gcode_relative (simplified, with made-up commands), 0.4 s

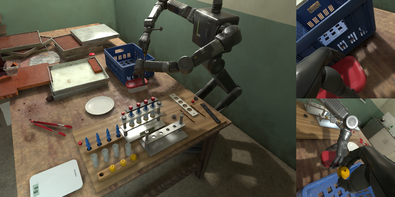R 438 -199 247, 11 14 -98, 59 79 17, 28, tips 15 25 124, 24 68 126, 7 69 125, -10 42 58, -21 41 53. L 517 -64 72, -16 2 -99, -4 100 2, 93, tips 15 7 125, 21 -102 125, 4 -101 126, -13 -101 123, -27 -98 106. Base. Camera 885 1133 886, -26 -74 -62, -94 33 1

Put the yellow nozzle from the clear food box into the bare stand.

T1 G91 G1 X0.0 Y0.0 Z0.0 A0.0 B0.0 C0.0 S13.1
T1 M100 (thumb) 1.0 3.7 -0.7
T1 M100 (index) -0.5 -2.0 -0.5
T1 M100 (middle) -0.5 -0.9 -0.3
T1 M100 (ring) 0.0 -0.4 1.3
T1 M100 (little) -0.5 -1.0 1.3
T2 G91 G1 X-1.9 Y-5.0 Z-1.8 A0.3 B0.0 C8.4 S78.2
